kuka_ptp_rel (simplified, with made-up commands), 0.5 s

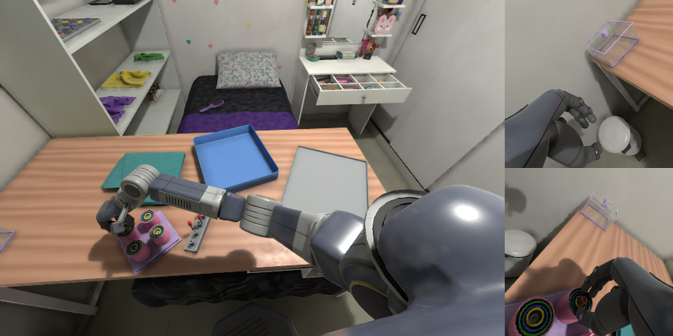R joints -17 51 -41 56 45 -58 -16, 513 206 88, -1 9 -100, 43 90 8, 23, tips 15 28 124, 24 66 125, 6 66 126, -10 41 63, -22 40 56. L joints 85 26 -44 118 10 -100 19, 342 495 166, 0 0 -100, -61 -80 0, 29, tips 14 -25 124, 24 -69 125, 6 -69 125, -10 -40 66, -21 -39 60. Torso joints 656. Base. Head -26 49. Camera 103 -32 665, 59 -29 -75, -44 -90 0

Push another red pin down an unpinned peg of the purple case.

R: PTP_REL {A1 4.84, A2 -1.24, A3 -1.31, A4 8.73, A5 -0.22, A6 -5.53, A7 2.22}
R: SET_ring({ring_x 0.1, ring_y 0.5, ring_z 2.3})
R: SET_little({little_x -0.5, little_y 0.0, little_z 3.3})
L: PTP_REL {A1 0.04, A2 -0.15, A3 -0.07, A4 0.08, A5 -0.12, A6 0.06, A7 -0.02}
L: GRIP(29.1)
